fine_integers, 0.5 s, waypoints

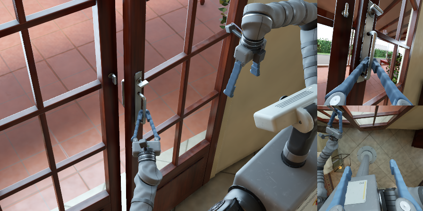R 307 -148 1291, 0 0 -100, 0 -100 0, 124. L 588 9 1028, 73 -63 26, -65 -76 0, 4. Camera -227 847 2353, 45 -50 -74, -72 -70 4
30668,-14778,129093,-31380,24,18,12400,58784,944,102782,15338,-5710,19972,350

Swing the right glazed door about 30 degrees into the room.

30666,-14715,129101,-31395,22,12,12400,46419,104,102787,14451,-6698,18814,35
